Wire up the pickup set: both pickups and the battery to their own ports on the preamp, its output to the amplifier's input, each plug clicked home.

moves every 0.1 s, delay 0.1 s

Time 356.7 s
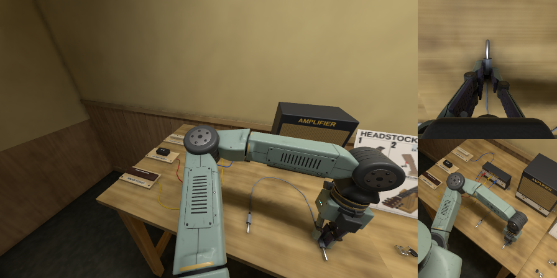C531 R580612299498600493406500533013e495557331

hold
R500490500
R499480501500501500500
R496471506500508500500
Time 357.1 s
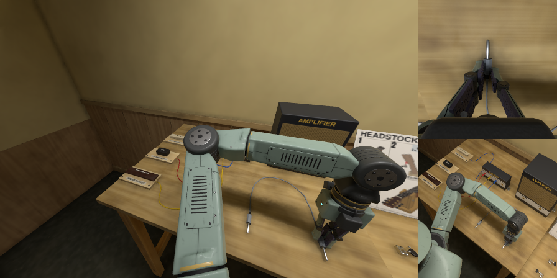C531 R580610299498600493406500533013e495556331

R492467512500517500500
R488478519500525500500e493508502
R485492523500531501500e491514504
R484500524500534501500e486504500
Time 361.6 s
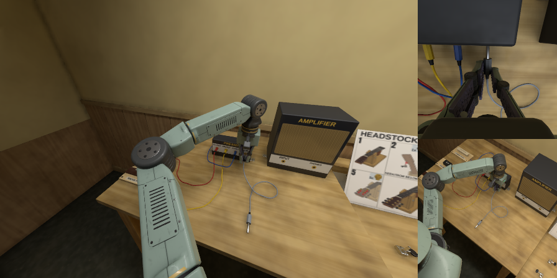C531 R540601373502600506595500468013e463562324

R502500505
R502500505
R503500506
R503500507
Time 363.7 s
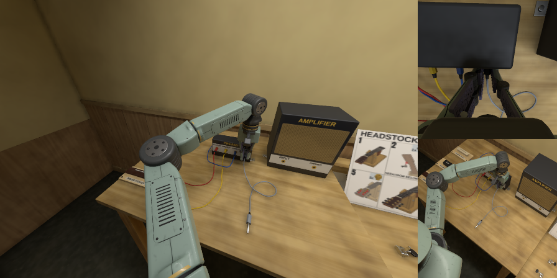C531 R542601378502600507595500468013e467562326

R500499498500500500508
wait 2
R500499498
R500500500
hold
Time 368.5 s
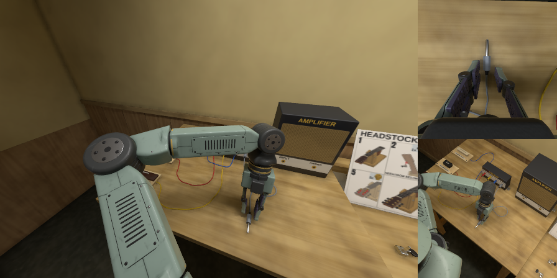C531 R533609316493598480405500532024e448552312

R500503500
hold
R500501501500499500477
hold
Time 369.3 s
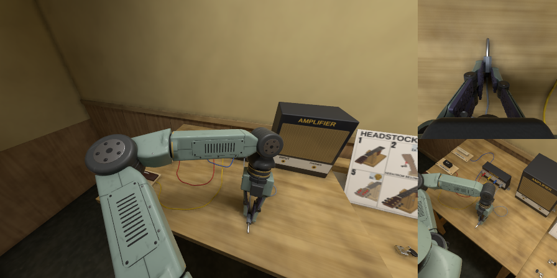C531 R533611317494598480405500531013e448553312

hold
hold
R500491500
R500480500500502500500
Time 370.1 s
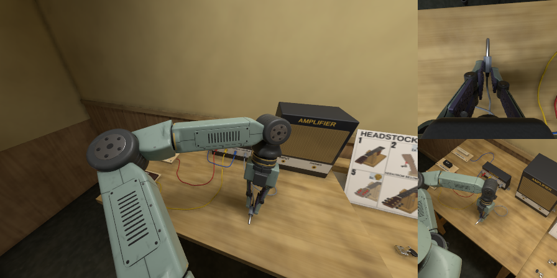C531 R535600318491598481410500543013e452549313

R517499512500533500500
R517500512500533500500
R517500512501534500500
R517500511501534500500e523495508
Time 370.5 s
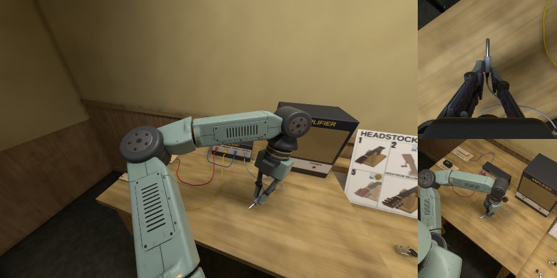C531 R542597323484598487440501580013e463552321

R516500511501533500500e520493505
R517500511500534500500e519499507
R516500511500534500500e516494503
R516500512500534500500e514494502
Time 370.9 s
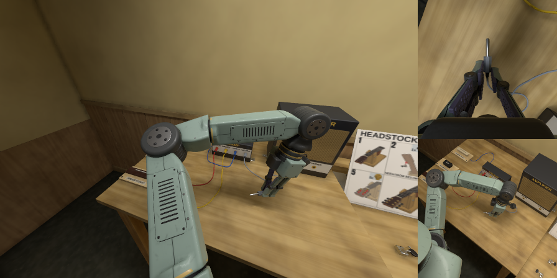C531 R549597328479598497488500599013e473551325

R516500511500533499500
R516500512500534499500
R516500512501534500500
R516500511501534500500e507495500
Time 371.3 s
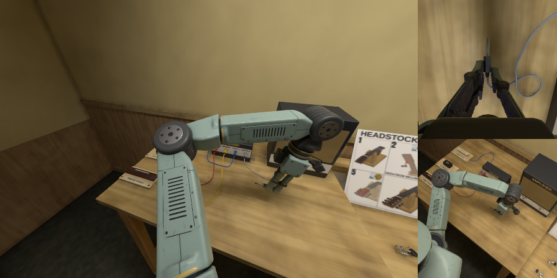C531 R556597333481598507537501593013e479552326

R516500511500534500500e505492498
R514500511500533499500
R515500512500534499500
R516500512500534500500
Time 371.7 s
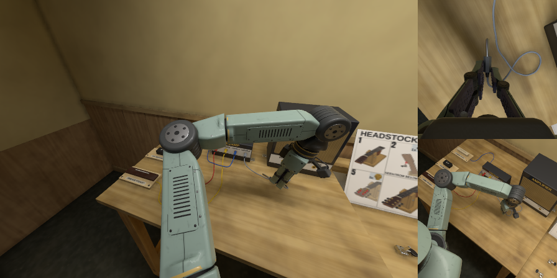C531 R563597338487598516578500563013e482551327

R515500512500533500500
R515500512500534500500
R515500513500534499500
R515500513501533499500
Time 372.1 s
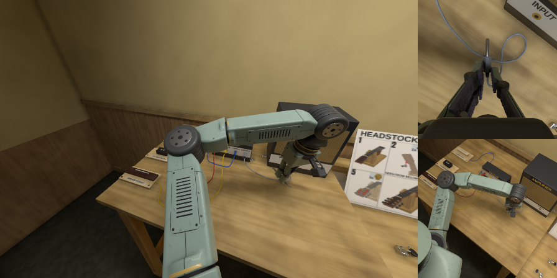C531 R570597343496598520599501516013e484556329

R514504516501529500500
R514507518500523500500
R511507519500513500500
R507505518
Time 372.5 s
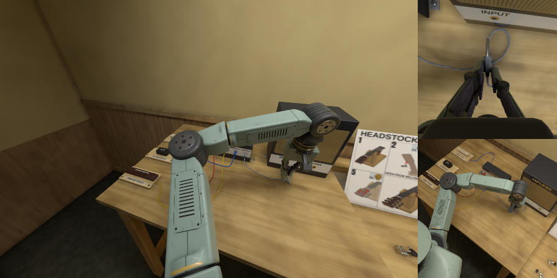C531 R576599350505598519596500473013e486561331

R503503511
hold
hold
hold
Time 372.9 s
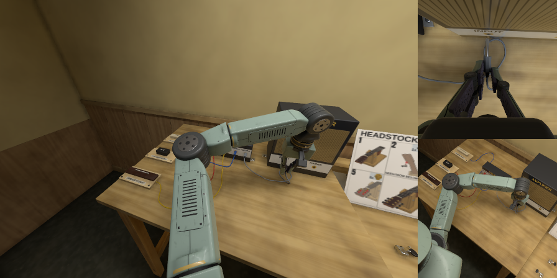C531 R578600355506598520595500470013e487562332

R500500500500501500500
R501500501500503500500
R501500503500503500500
R501500504500502500500
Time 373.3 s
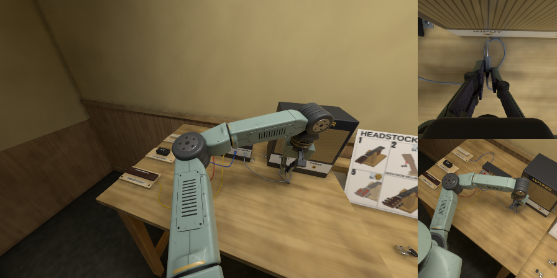C531 R578600355507598520595500468013e487562332

R501501505
R502501505
R502500505
R502499505
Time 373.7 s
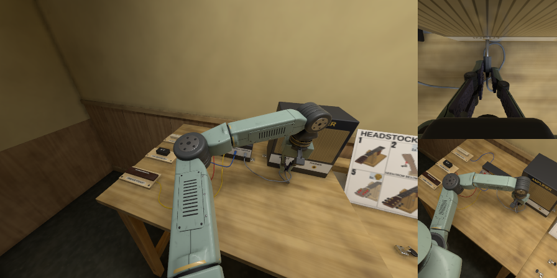C531 R579600357507598519594500467013e488563332

R502500505
R502500505
R502500505
R502500505
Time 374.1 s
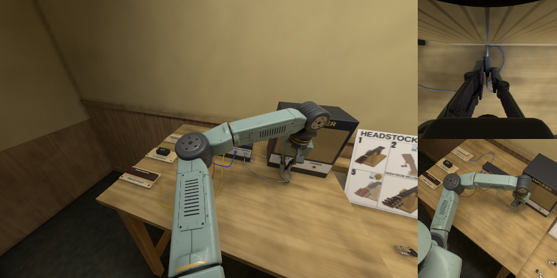C531 R579600359507598519594500467013e489563332

R502500506
R503500506
R503500506
R503500507
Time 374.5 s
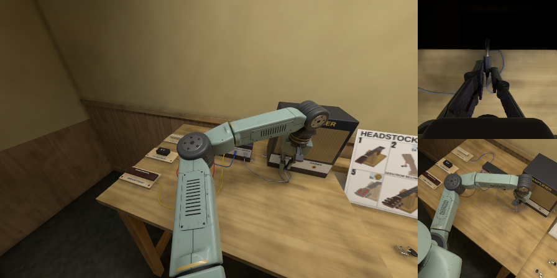C531 R580600361506598519594500467013e490563332

R503501508
R503501509
R504501510
R503500508
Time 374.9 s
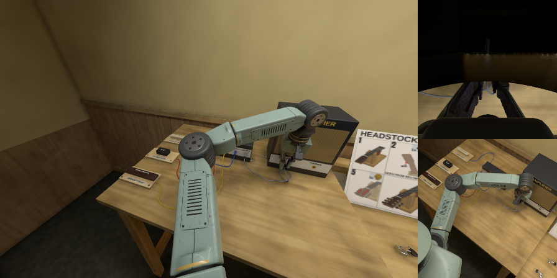C531 R581600363506598519594500467013e491563332

R503500507
hold
R502500506
hold
hold
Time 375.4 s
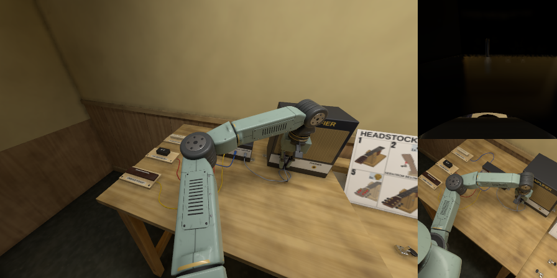C531 R581600364506598518594501466013e492563333

R501500501
R500501498
R500500497
hold
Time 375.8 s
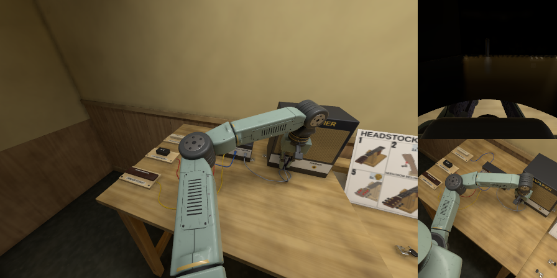C531 R581600363507598520594500467013e491563332

hold
R500500498499501500510
R500500499499501500508
R500500500500500500500
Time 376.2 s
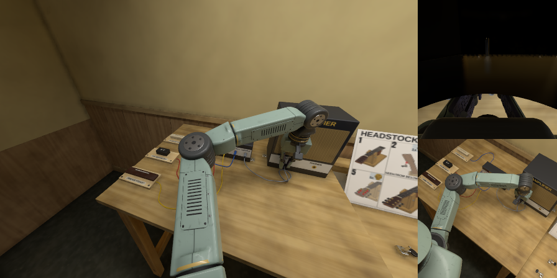C531 R581600363507598519594500466017e491563332

R500500500
hold
hold
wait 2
R499493498500500500507
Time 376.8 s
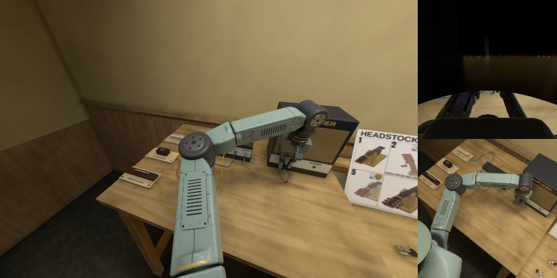C531 R581600363507598520594500466021e491563332

R498485495500500500540
R495477486500500500540
R492472477500500500540
R489472469500500500536
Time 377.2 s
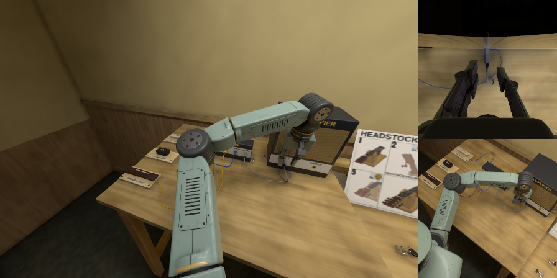C531 R579593359507598520594500466039e490559331

R488474464e489489495
R488477463
R488479466
R491483474
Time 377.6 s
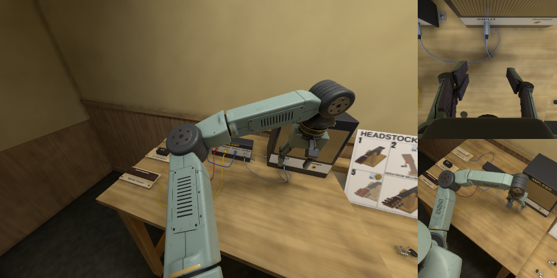C531 R574582344507598520594500466070e485554329

R494489482
R497495491
hold
hold
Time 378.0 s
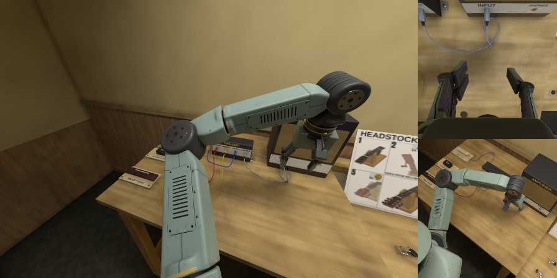C531 R572578337507598520594500466070e483551327

hold
hold
hold
hold
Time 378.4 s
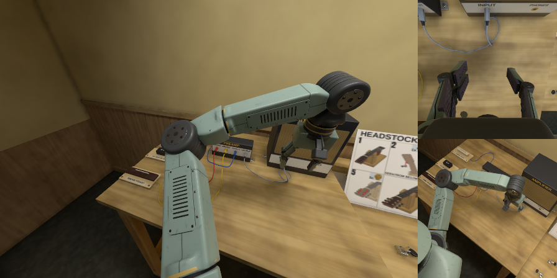C531 R572578337507598520594500466070e483551327

hold
hold
hold
hold
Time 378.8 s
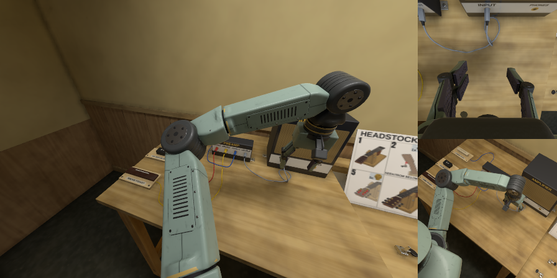C531 R572578337507598520594500466070e483551327

done
